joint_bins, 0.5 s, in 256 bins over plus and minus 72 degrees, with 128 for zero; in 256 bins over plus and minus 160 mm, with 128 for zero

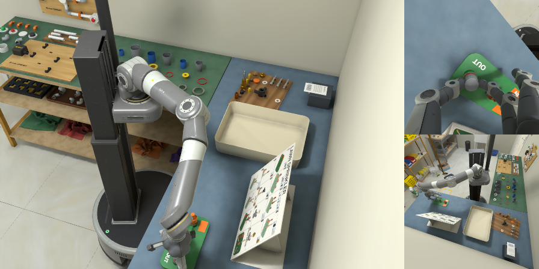R joints 45 81 -66 63 38 95 122, 247 -644 62, -4 11 -99, -30 95 12, 26, tips 0 -26 175, 30 95 176, 0 23 178, -30 95 176. Torso joints 828. Base. Camera 337 -1371 1413, 0 70 -71, 100 -1 0

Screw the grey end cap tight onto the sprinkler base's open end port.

128 126 132 129 124 122 108 59 128 115 131 128 128 128 128 146 133 128 128 128 128 128 128 128
